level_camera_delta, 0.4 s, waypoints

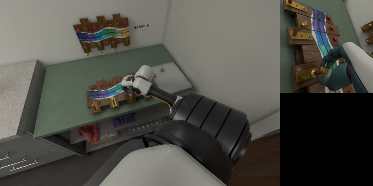R -67 611 460, 5 99 13, -92 0 39, 20, tips 16 26 124, 24 61 125, 6 62 125, -10 42 56, -22 42 51. Base. Head -48 54. Camera 685, 0 81 59, 100 0 0

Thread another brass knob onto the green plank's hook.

R500504499500500500485t501512497i499493498m500496498r501499500l501499500 B500500500
